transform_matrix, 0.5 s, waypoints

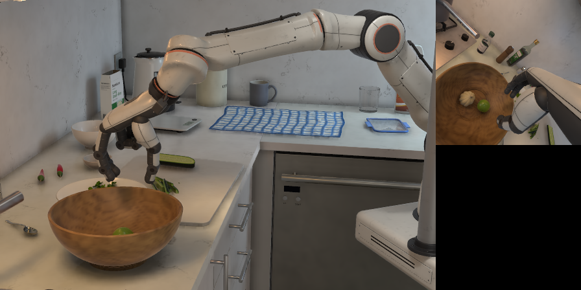R 210 740 175, 13 -9 -99, 65 76 1, 64, tips 22 24 176, 33 110 178, 9 109 178, -14 57 94, -30 55 85. Camera -1175 1110 663, 89 -36 -29, -38 -93 1
matrix: -0.750 0.648 0.130 0.210 0.642 0.761 -0.094 0.740 -0.160 0.013 -0.987 0.175; gripper: 0.064; thumb: 0.022 0.024 0.176; index: 0.033 0.110 0.178; middle: 0.009 0.109 0.178; ring: -0.014 0.057 0.094; little: -0.030 0.055 0.085

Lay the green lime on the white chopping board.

matrix: -0.845 0.512 0.157 0.199 0.505 0.859 -0.084 0.769 -0.178 0.008 -0.984 0.110; gripper: 0.066; thumb: 0.022 0.023 0.176; ring: -0.014 0.057 0.093
